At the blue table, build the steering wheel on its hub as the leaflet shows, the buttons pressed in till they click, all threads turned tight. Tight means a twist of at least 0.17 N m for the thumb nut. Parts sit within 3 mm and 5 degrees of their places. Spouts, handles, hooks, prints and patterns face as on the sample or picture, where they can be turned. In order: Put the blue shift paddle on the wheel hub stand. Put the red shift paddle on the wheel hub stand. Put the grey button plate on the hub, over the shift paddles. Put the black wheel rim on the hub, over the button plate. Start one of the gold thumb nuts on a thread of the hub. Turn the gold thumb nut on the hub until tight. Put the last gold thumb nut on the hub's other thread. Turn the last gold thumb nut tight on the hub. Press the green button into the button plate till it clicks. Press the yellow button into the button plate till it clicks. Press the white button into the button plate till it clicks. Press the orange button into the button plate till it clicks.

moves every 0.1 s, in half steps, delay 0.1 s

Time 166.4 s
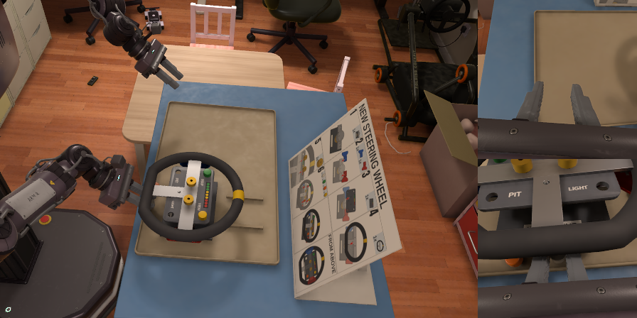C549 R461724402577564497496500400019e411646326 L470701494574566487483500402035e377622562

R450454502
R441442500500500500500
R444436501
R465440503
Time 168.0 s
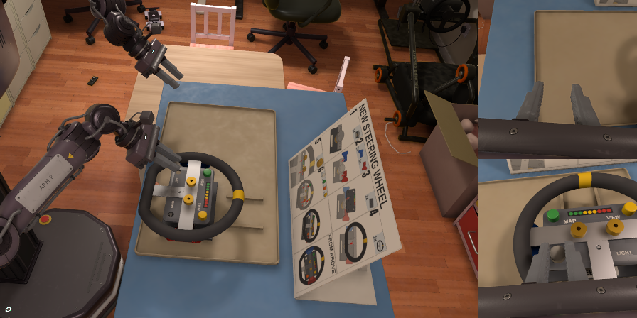C549 R477706418576565497496500400019e401670338 L470701495574566487483500402035e377622562

hold
hold
hold
hold
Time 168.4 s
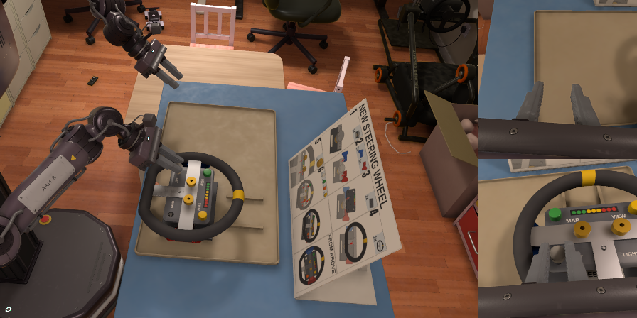C549 R478707419576564498497500400019e401671339 L470701494574566487483500402035e377622562

R496500501
R496502501
R497504500
R497506500
R496510498
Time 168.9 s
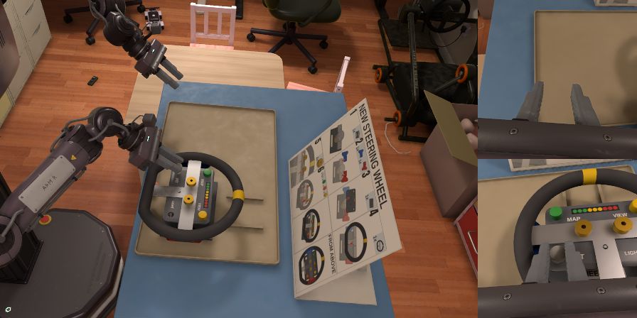C549 R478708419576564498497500400019e401671339 L470701494574566487483500402035e377622562

R498510497
R498510497
R497506500
R497502500
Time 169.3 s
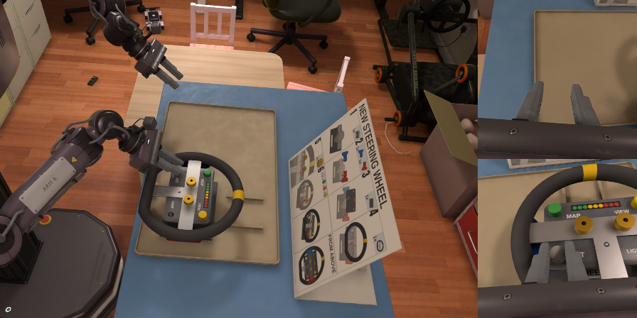C549 R478710419576564498497500400019e401671339 L470701494574566487483500402035e377622562

R497500500
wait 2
R496506498
R494512499
R493518497498500501500
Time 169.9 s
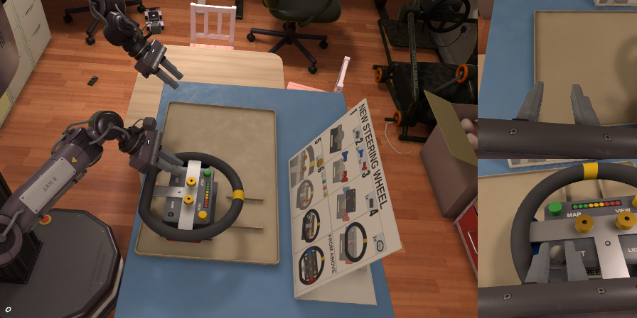C549 R478711419577564498497501400019e402671339 L470701494574566487483500402035e377622562

R492526499
R492532499
R492538499
R489540498
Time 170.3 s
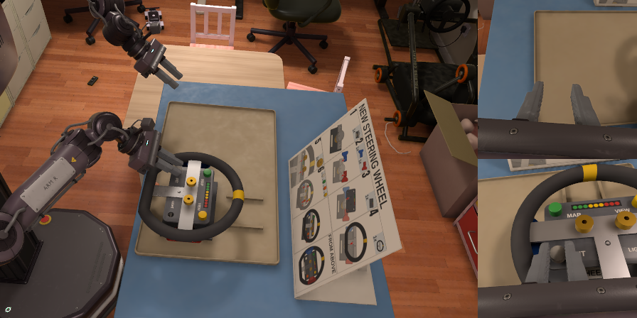C549 R478711419578562498496501400019e403669339 L469700494575565487483500402035e377622562

R489542498
hold
R489540498
R492532499
R492522499
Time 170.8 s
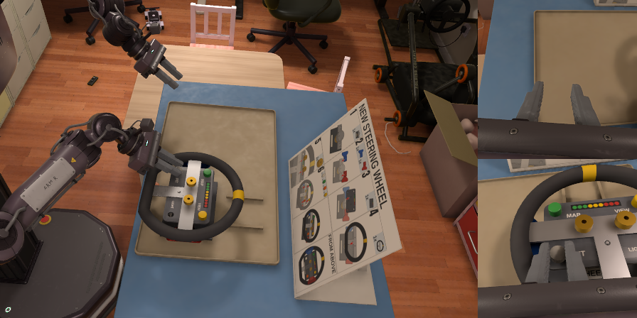C549 R478711419579561497496501400019e404669339 L469701494574565487483500402035e378623562

R494512499
R496504498
R497500500
R497496500
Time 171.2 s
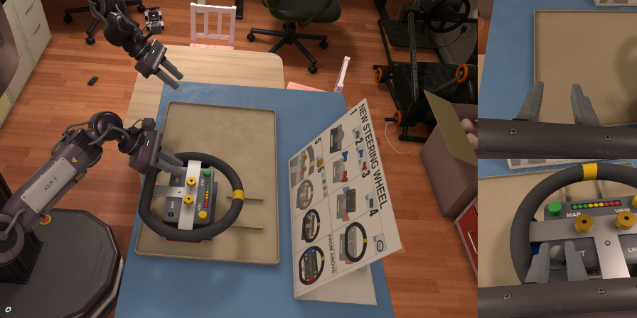C549 R478711419577563498497500400019e403670339 L470701494574566487483500402035e377623562

hold
hold
R497496500500500500512
hold
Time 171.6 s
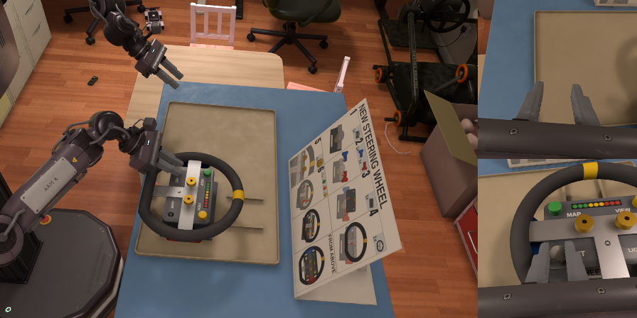C549 R478711419577564497497500400019e402670339 L470701494574566487483500402035e377623563

hold
hold
hold
hold
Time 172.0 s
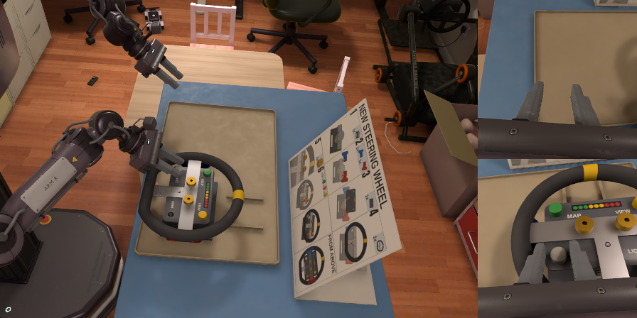C549 R478710419577564498497500400031e402670339 L470701495574566487483500402035e377622563

hold
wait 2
R494490499
R492478499500500500504
R480468497
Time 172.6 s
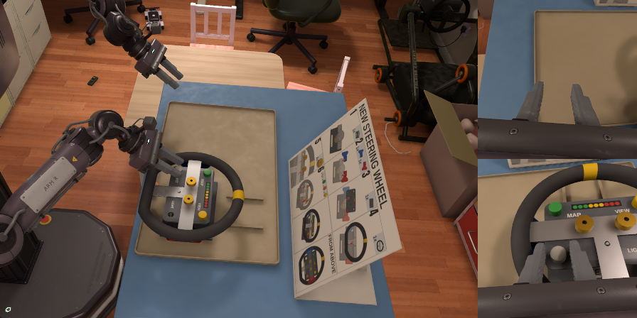C549 R478710419577564497497500400031e402670339 L470701494574566487483500402035e377622562

R466464497
R440472496
R418482495
R407496493
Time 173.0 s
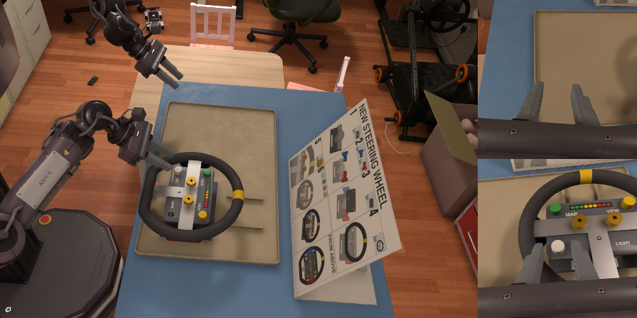C549 R470703419577564498497500400035e407663335 L470701494574566487483500402035e377622562

R409508489
R426522489e551434527
R449534494e535466532
R480550497e509504523
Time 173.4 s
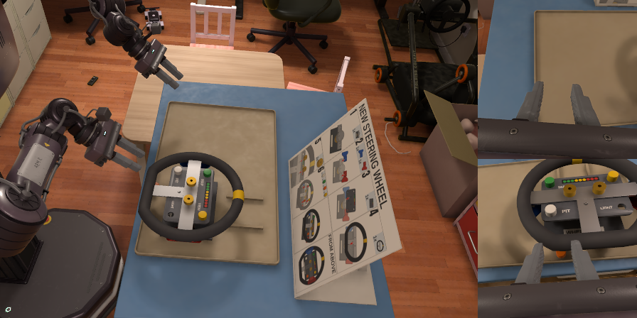C549 R452705417577564498497500400035e421643337 L470701494574566487483500402035e377623562

R508560497e486534508
R524560495e470552492
R531548495501500502500e462558485
R526530496e467544484
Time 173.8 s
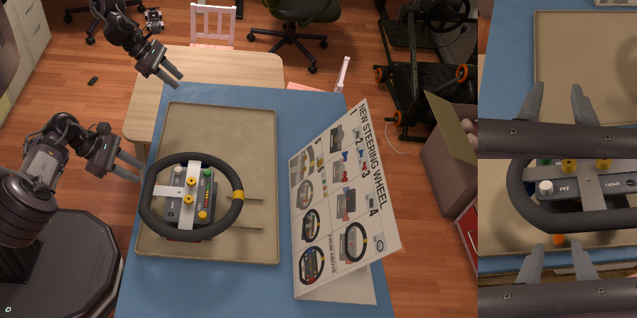C549 R453717417577564497497500400035e421647340 L470701494574566487483500402035e377623562

R516516498500500500500
R506506498
hold
hold
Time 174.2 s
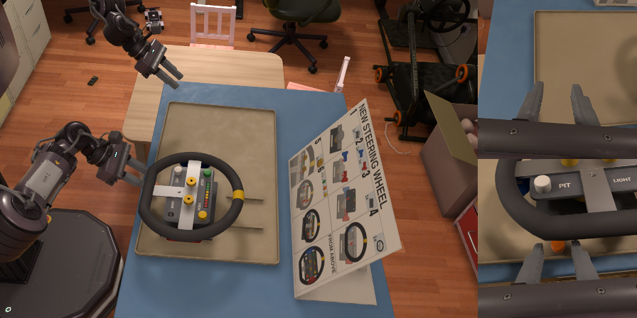C549 R457722417576565497496500400035e417653338 L470701494574566487483500402035e377622562

hold
R504504499
R512510499
R515514497
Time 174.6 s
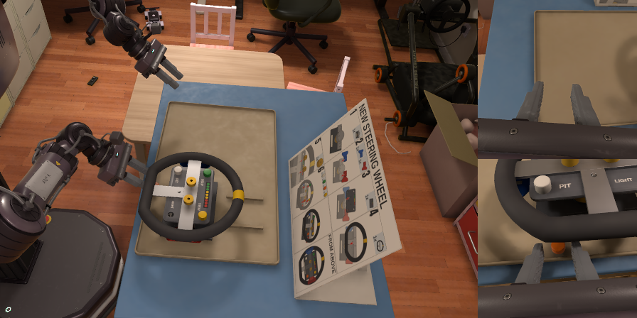C549 R458722417576565497496500400035e416654338 L470701494574566487483500402035e377622562

R518516497
R513514498
R509510499
R503504498
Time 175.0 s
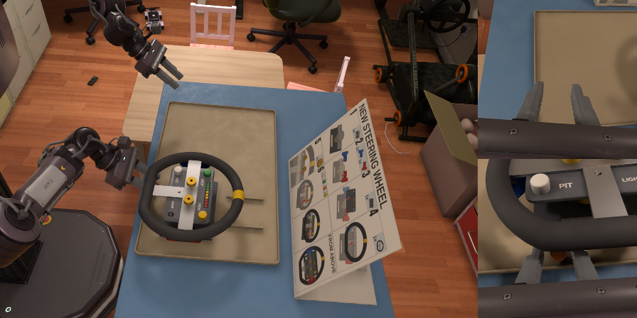C549 R462726417576565497496500400035e413658337 L470701494574566487483500402035e377623562

hold
hold
R499498498502500499465
hold
hold
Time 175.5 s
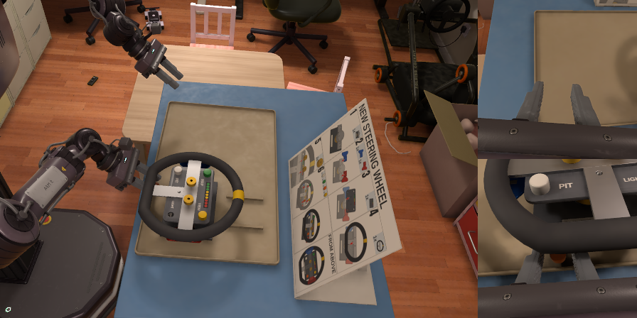C549 R463726417576565497496500400035e413658337 L470701494574566487483500402035e377623562

hold
hold
hold
hold
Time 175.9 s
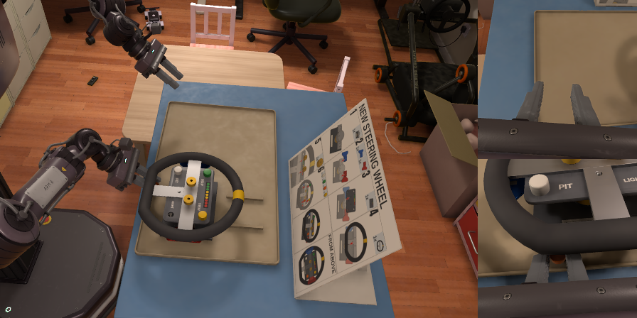C549 R463726417576564498496501400019e413658337 L470701494574566487483500402035e377623562

hold
R496494498
R494488499
R487484499
R477478499
R460462502
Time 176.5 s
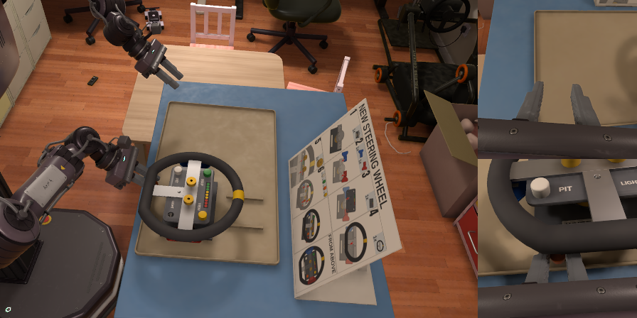C549 R462724417576565498496500400019e413657337 L470701494574566487483500402035e377623562

R442446502
R440436501
R449434497
R476442490
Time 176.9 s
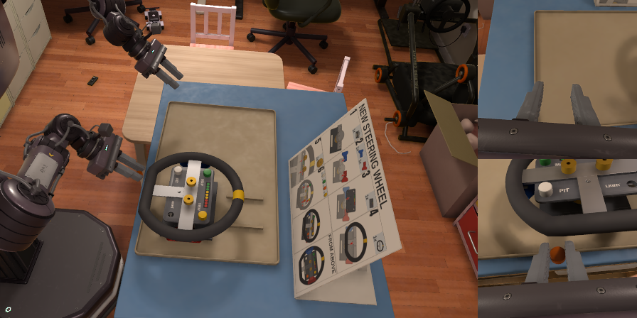C549 R451713417577564498497501400019e422645340 L470701494574566487483500402035e377622562

R505456479
R532472460500500500500
R552482443
R551490441
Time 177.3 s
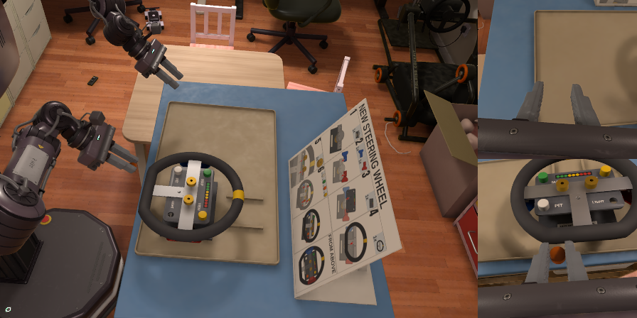C549 R452704413576565497496500400019e418642332 L470701495574566487483500402035e377623562

R541494451
R538496460
R540498459e402554479
R542500453e412538484
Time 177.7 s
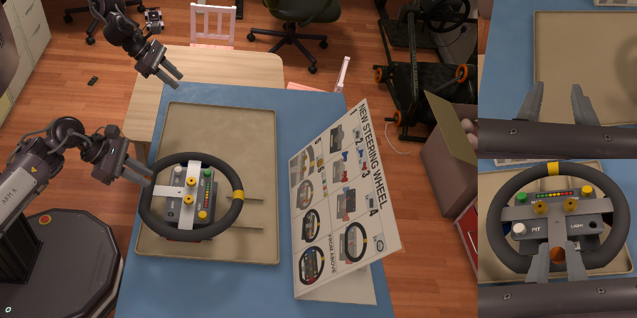C549 R462702402576565498497500400019e395657320 L470701494574566487483500402035e377622562

R546502447e431526490
R544506449e452522498
R539510452e470514502
R532516462e484508502
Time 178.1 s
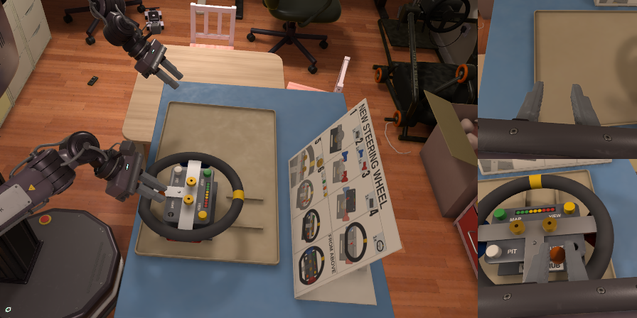C549 R472703391576565498497500400019e380663318 L470701494574566487483500402035e377623562

R519516479e496502501
R506514491e501502502
R499506498499500498500
hold
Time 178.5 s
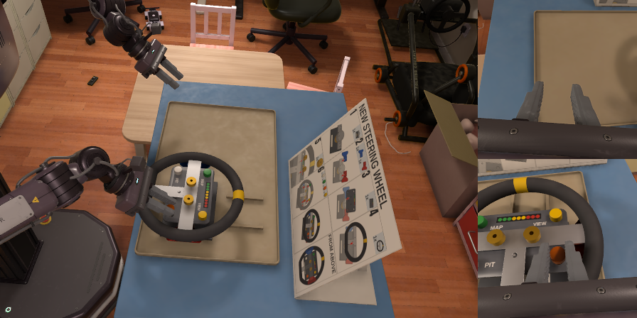C549 R477707386576565498497501400019e377663318 L470701494574566487483500402035e377622562

hold
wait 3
R498500501
hold
hold
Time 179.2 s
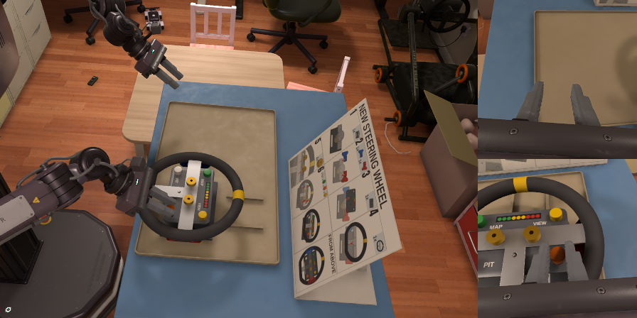C549 R477707386577564497497500400019e378663318 L470701494574566487483500402035e377623562

hold
R499500498
R499502498
R499504498
R498506501
R498508501
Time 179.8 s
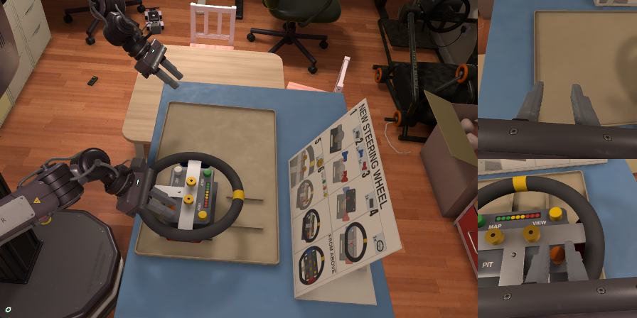C549 R477708386577564497497500400019e378663318 L470701494574566487483500402035e377623562

R497510500
R499510498
R499510498
hold
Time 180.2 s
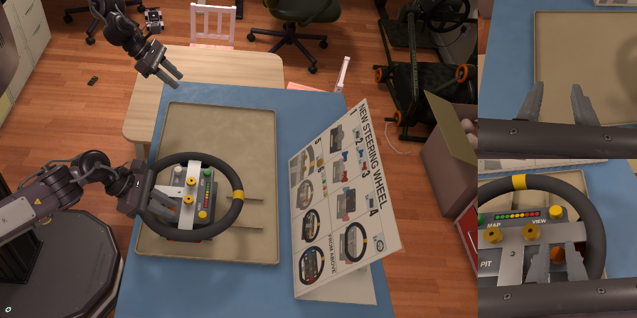C549 R477709386577564497497500400019e379663318 L470700494574566487483500402035e377623562

R500504500
hold
hold
R497506500
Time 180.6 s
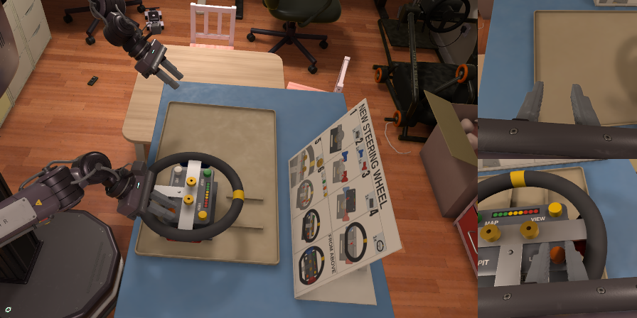C549 R477711386577564497497500400019e379663318 L470701494574566487483500402035e377623562

R494512499
R494518499
R493524500
R492530499
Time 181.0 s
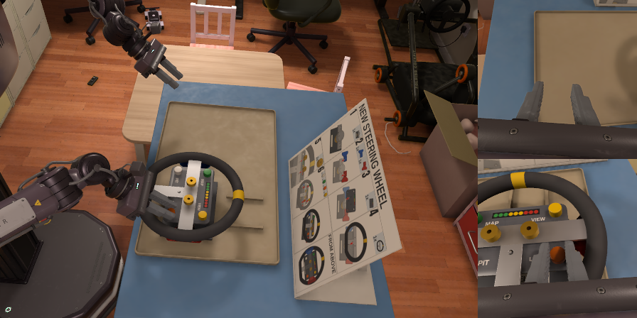C549 R477711386578563497496500400019e379663318 L470700494574565487483500402035e377623562

R492536499
R490540500
R490542500
hold
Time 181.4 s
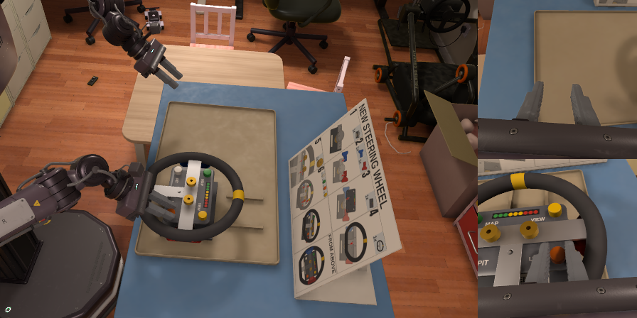C549 R477711386579562497496501400019e379663318 L469700494575565487483500402035e377623562

R490540500
R493532500
R494522499
R497512500
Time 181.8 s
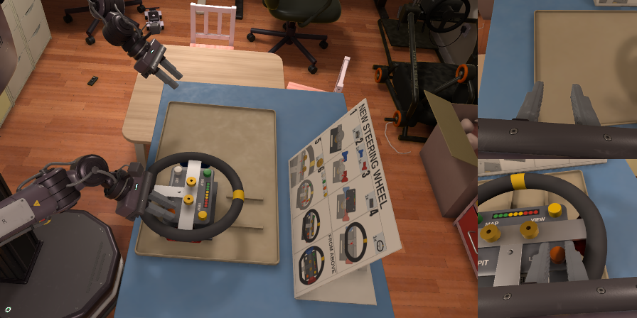C549 R477711386579562497496501400019e379663318 L469701494574566487483500402035e378623562

R497502500
R497498500
R500496500
hold
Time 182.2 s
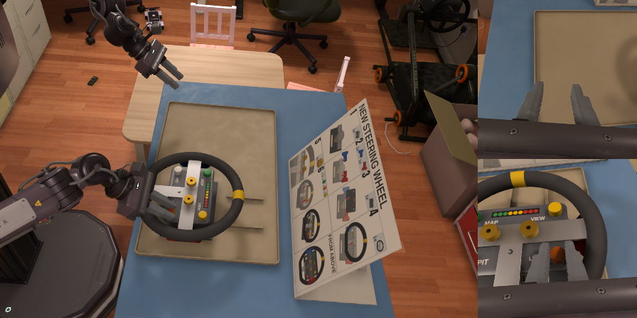C549 R477711386577564498497500400019e379663317 L470701494574566487483500402035e377623562

hold
hold
R500494500500500500512
hold
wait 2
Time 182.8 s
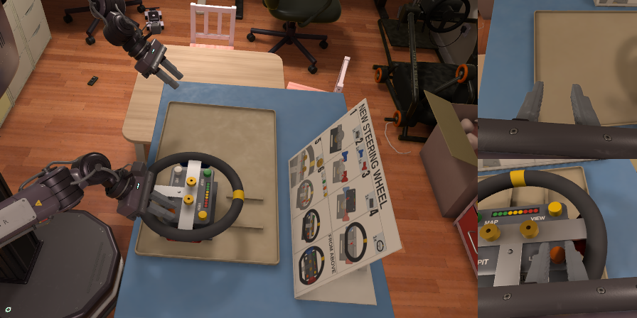C549 R477711386577564498497500400019e379663318 L470701494574566487483500402035e377623563

hold
R496500501
hold
hold
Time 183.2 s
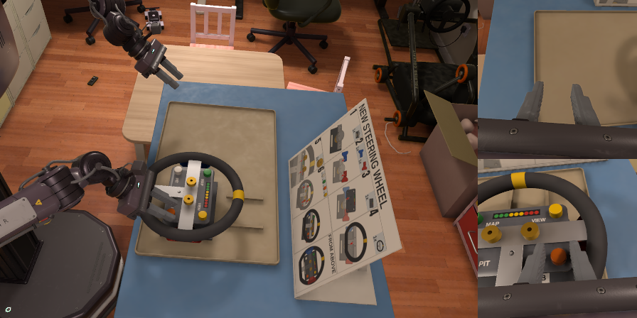C549 R477710386577564498497500400031e379663318 L470701494574566487483500402035e377623562

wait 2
R496488498
R492476496
R488468487
R485464472500498500500
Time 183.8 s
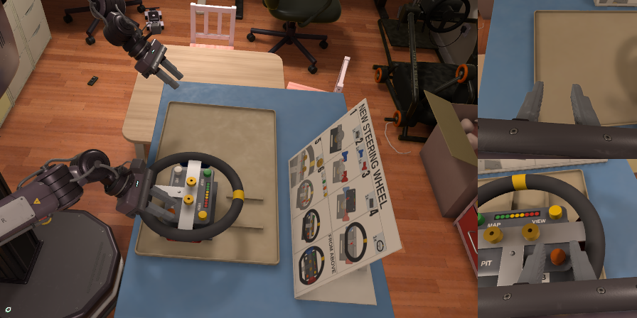C549 R477709386577564498497500400031e378662317 L470701494574566487483500402035e377623562

R480466445501496502500
R477470420501494502529
R474474405498490501500
R473476401498488501500
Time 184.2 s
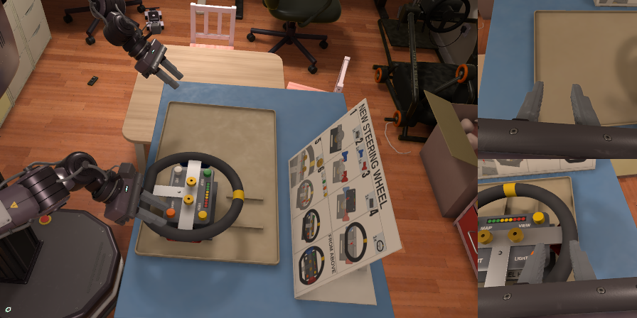C549 R473701375576565500499500400031e370653310 L470701494574566487483500402035e377623562

R475478403501490502500
R476480409501490502500
R479482419498492501500
R482484430498494501500 L498500501
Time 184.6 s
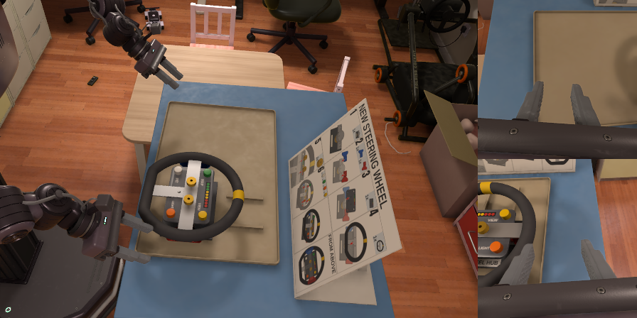C549 R467696354575565506508501400060e364618301 L470700494574566487483500402035e377623562

R486488449
R491492467
R496496483
hold
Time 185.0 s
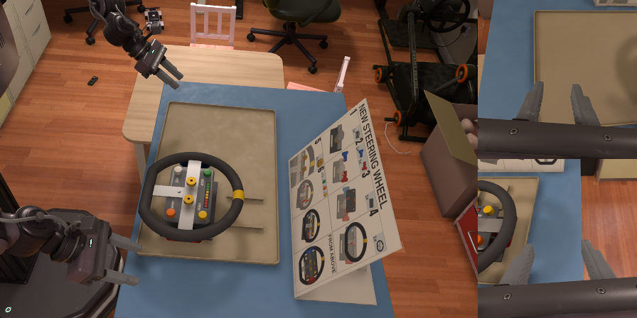C549 R465694342575566508511500401060e363599303 L470701494574566487483500402035e377623562

hold
hold
hold
hold
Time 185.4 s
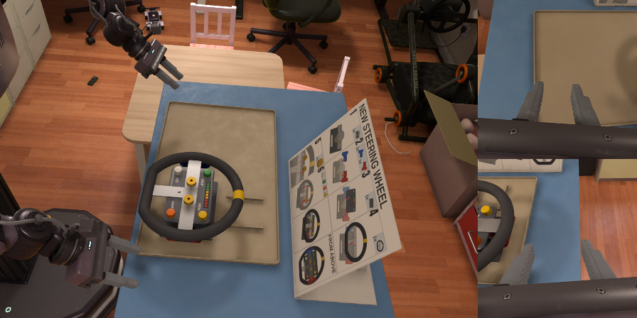C549 R465694342575566508510500401060e363599303 L470701494574566487483500402035e377623562

hold
hold
hold
hold
